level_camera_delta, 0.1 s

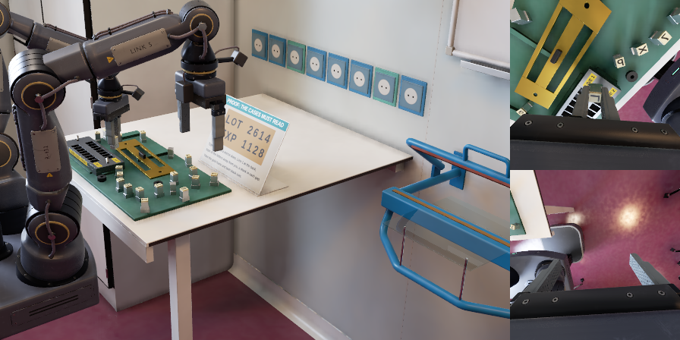R -100 481 1240, 0 100 0, 60 0 -80, 110. L -393 713 1797, 0 100 0, -38 0 -92, 17. Base. Camera 818, 1 41 91, 100 -1 0

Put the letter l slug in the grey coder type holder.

R500500500500500500500 L482500526500545500493 B500500500
